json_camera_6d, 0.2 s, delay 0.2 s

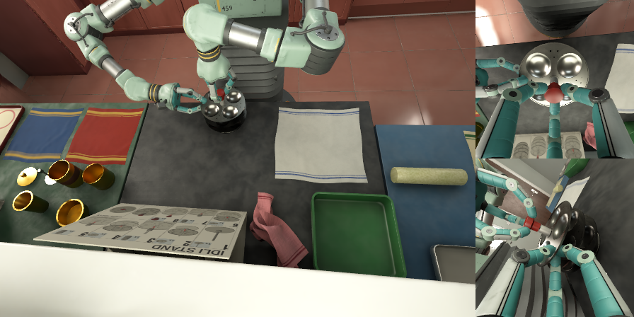R -119 -195 850, 98 19 -2, -6 40 91, 0, tips 0 -8 145, 5 4 145, -4 4 146. L -56 -210 785, 12 43 89, 93 -35 5, 25, tips 0 20 146, 18 -11 146, -17 -10 146. Base. Camera 751, -12 -44 -89
{"right": {"position": [-0.119, -0.195, 0.850], "rotation": [-0.183, 0.894, -0.408, -0.058, 0.405, 0.913], "gripper": 0.000, "thumb": [0.000, -0.008, 0.145], "index": [0.005, 0.004, 0.145], "middle": [-0.004, 0.004, 0.146]}, "left": {"position": [-0.056, -0.210, 0.785], "rotation": [-0.338, -0.828, 0.447, 0.934, -0.354, 0.050], "gripper": 0.025, "thumb": [0.000, 0.020, 0.146], "index": [0.018, -0.011, 0.146], "middle": [-0.017, -0.010, 0.146]}, "base": [0.000, 0.000, 0.000]}

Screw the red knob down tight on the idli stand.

{"right": {"position": [-0.119, -0.196, 0.850], "rotation": [-0.183, 0.894, -0.409, -0.059, 0.405, 0.912], "gripper": 0.046, "thumb": [0.000, 0.023, 0.123], "index": [-0.030, -0.017, 0.108], "middle": [0.031, -0.018, 0.107]}, "left": {"position": [-0.056, -0.210, 0.784], "rotation": [-0.029, -0.895, 0.444, 0.992, -0.079, -0.094], "gripper": 0.010, "thumb": [0.000, -0.003, 0.133], "index": [-0.011, 0.007, 0.126], "middle": [0.010, 0.006, 0.127]}, "base": [0.000, 0.000, 0.000]}
